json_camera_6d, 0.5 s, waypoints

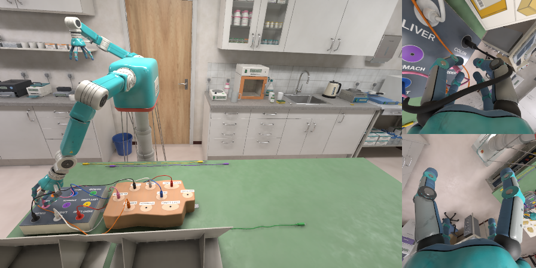R -842 -534 1308, -4 88 47, 9 47 -88, 126, tips 0 -73 123, 72 0 123, 0 72 123, -72 0 123. L -679 280 789, -56 83 9, 10 18 -98, 28, tips 0 20 123, 22 0 124, 0 -22 124, -20 0 123. Base. Camera 1625, 5 -88 -47
{"right": {"position": [-0.842, -0.534, 1.308], "rotation": [0.995, -0.007, 0.099, 0.090, 0.469, -0.879], "gripper": 0.126, "thumb": [0.000, -0.073, 0.123], "index": [0.072, 0.000, 0.123], "middle": [0.000, 0.072, 0.123], "ring": [-0.072, 0.000, 0.123]}, "left": {"position": [-0.679, 0.280, 0.789], "rotation": [0.825, 0.536, 0.179, 0.098, 0.176, -0.979], "gripper": 0.028, "thumb": [0.000, 0.020, 0.123], "index": [0.022, 0.000, 0.124], "middle": [0.000, -0.022, 0.124], "ring": [-0.020, 0.000, 0.123]}, "base": [0.000, 0.000, 0.000]}

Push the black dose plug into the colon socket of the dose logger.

{"right": {"position": [-0.841, -0.535, 1.309], "rotation": [0.995, -0.007, 0.099, 0.090, 0.468, -0.879], "gripper": 0.126, "thumb": [0.000, -0.073, 0.123], "index": [0.072, 0.000, 0.123], "middle": [0.000, 0.072, 0.123], "ring": [-0.072, 0.000, 0.123]}, "left": {"position": [-0.741, 0.202, 0.809], "rotation": [0.403, 0.344, 0.848, 0.541, 0.659, -0.524], "gripper": 0.027, "thumb": [0.000, 0.020, 0.123], "index": [0.020, 0.000, 0.123], "middle": [0.000, -0.020, 0.123], "ring": [-0.021, 0.000, 0.124]}, "base": [0.000, 0.000, 0.000]}
